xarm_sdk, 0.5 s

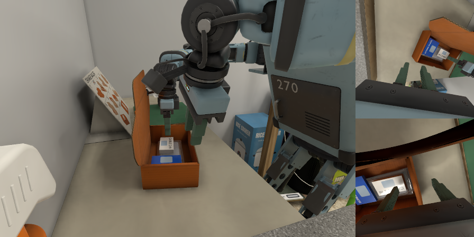R 548 -162 73, 0 0 -100, -26 -97 0, 86. L 576 169 211, -1 -33 -94, -5 -94 34, 31. Base. Camera 704 481 377, -27 -89 -38, -96 30 -1
right.set_servo_cartesian([548.1, -161.6, 73.4, -179.7, 0.0, -14.8])
right.set_gripper_position(661)
left.set_servo_cartesian([576.1, 169.4, 210.8, 160.4, -0.1, -2.8])
left.set_gripper_position(236)
base.move(0.0, 0.0, 0.0)

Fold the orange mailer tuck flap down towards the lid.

right.set_servo_cartesian([548.1, -161.5, 73.5, -179.8, 0.0, -14.8])
right.set_gripper_position(541)
left.set_servo_cartesian([576.2, 169.1, 210.7, 160.4, -0.1, -2.8])
